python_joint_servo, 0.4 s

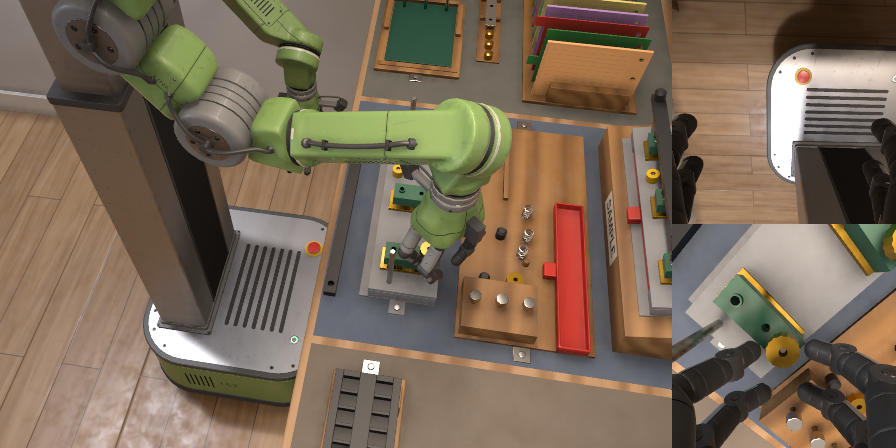R joints 9 -26 54 81 126 141 69, 414 -249 893, 0 1 -100, 67 74 0, 32, tips 18 -24 146, 18 24 146, -18 18 145, -18 -18 145. L joints -22 -36 0 89 163 61 -85, 126 179 602, 0 0 -100, 0 -100 0, 126, tips 18 74 147, 18 -74 147, -18 -74 147, -18 74 147. Torso joints 775. Base. Camera 357 -750 1692, -10 55 -83, 99 17 -1
right.servo_j([0.157, -0.454, 0.948, 1.410, 2.198, 2.454, 1.200])
right.gripper.move(0.032)
right.move_thumb(0.018, -0.024, 0.146)
right.move_index(0.018, 0.024, 0.146)
right.move_middle(-0.018, 0.018, 0.145)
right.move_ring(-0.018, -0.018, 0.145)
left.servo_j([-0.376, -0.631, -0.005, 1.551, 2.853, 1.071, -1.483])
left.gripper.move(0.126)
left.move_thumb(0.018, 0.074, 0.147)
left.move_index(0.018, -0.074, 0.147)
left.move_middle(-0.018, -0.074, 0.147)
left.move_ring(-0.018, 0.074, 0.147)
torso.move(0.775)
base.move(0.000, 0.000, 0.000)

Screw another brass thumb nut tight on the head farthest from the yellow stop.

right.servo_j([0.131, -0.480, 1.018, 1.345, 2.224, 2.416, 0.786])
right.gripper.move(0.031)
right.move_index(0.018, 0.024, 0.147)
right.move_middle(-0.018, 0.024, 0.147)
right.move_ring(-0.018, -0.023, 0.147)
